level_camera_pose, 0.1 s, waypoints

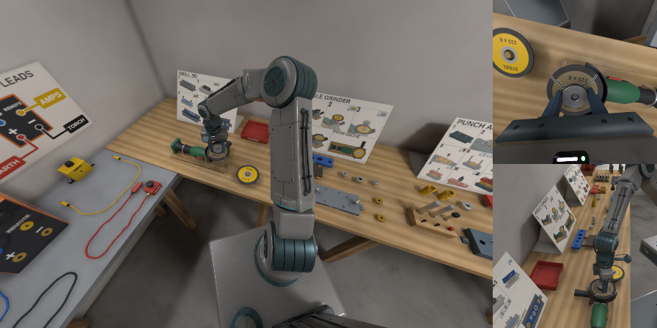R -140 584 550, 0 100 -1, -100 0 7, 47. Camera 699, 0 79 62, 100 0 0
R465646388500600499400500507047

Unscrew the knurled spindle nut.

R465646388500600500404500473037
